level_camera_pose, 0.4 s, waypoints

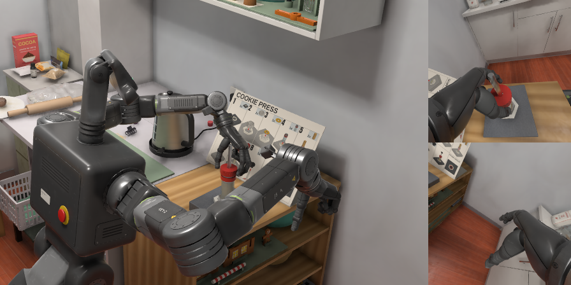R 268 784 1110, 0 100 0, 76 0 65, 96, tips 15 -12 123, 23 106 124, 6 106 125, -10 40 66, -21 39 60. L 90 944 1591, -20 92 -35, -88 -1 48, 65, tips 16 -7 125, 24 -86 126, 6 -88 125, -10 -40 61, -22 -40 54. Base. Camera 1114, 2 47 88, 100 -4 0
R567696528500600500576500565096t500500500i500500500m500500500r500500500l500500500 L523736648480592465412499548065t500500500i500500500m500500500r500500500l500500500 B500500500

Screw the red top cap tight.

R567696527i499500500m499500500 L522736648506592460401499483064t499499500m500501500r500500501l501501503
